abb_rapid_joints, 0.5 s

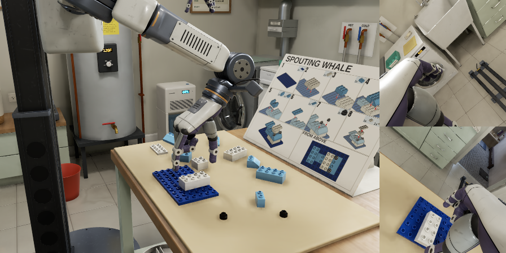R joints 73 86 -102 91 -96 98 -6, 291 -594 79, 0 -1 -100, -98 -22 0, 52, tips 15 1 125, 15 93 126, 6 44 74, -10 40 66, -22 39 59. L joints 82 53 -52 109 66 -97 46, 560 255 400, 0 0 -100, -100 0 0, 96, tips 15 12 123, 21 -106 124, 4 -106 125, -13 -107 122, -28 -104 102. Torso joints 786. Base. Camera 93 -1267 390, 25 92 -31, 96 -27 0
T_ROB_R: MoveAbsJ [73.1,86.0,-102.3,91.0,-96.3,97.8,-5.9], vmax, fine, tool0;
T_ROB_R: g_MoveTo 52.3;
T_ROB_R: Set_thumb [15.1,0.9,124.8];
T_ROB_R: Set_index [14.6,92.6,125.6];
T_ROB_R: Set_middle [6.5,43.8,74.2];
T_ROB_R: Set_ring [-10.0,40.3,65.9];
T_ROB_R: Set_little [-21.5,39.1,59.4];
T_ROB_L: MoveAbsJ [81.9,52.7,-52.3,109.0,65.6,-97.3,45.9], vmax, fine, tool0;
T_ROB_L: g_MoveTo 96.0;
T_ROB_L: Set_thumb [15.1,12.0,123.1];
T_ROB_L: Set_index [21.1,-105.7,124.2];
T_ROB_L: Set_middle [4.0,-106.2,125.3];
T_ROB_L: Set_ring [-12.5,-106.9,121.5];
T_ROB_L: Set_little [-28.1,-104.4,102.2];
Set_torso [786.1];
Set_base [0.0,0.0,0.0];

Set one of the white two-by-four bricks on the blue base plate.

T_ROB_R: MoveAbsJ [69.5,83.5,-103.9,88.3,-95.8,92.0,-5.6], vmax, fine, tool0;
T_ROB_R: g_MoveTo 52.2;
T_ROB_R: Set_thumb [15.1,1.0,124.8];
T_ROB_R: Set_index [14.7,92.8,125.6];
T_ROB_R: Set_middle [5.7,43.7,74.6];
T_ROB_R: Set_ring [-9.9,40.2,65.5];
T_ROB_R: Set_little [-21.3,39.1,59.4];
Set_base [0.1,0.0,0.0];
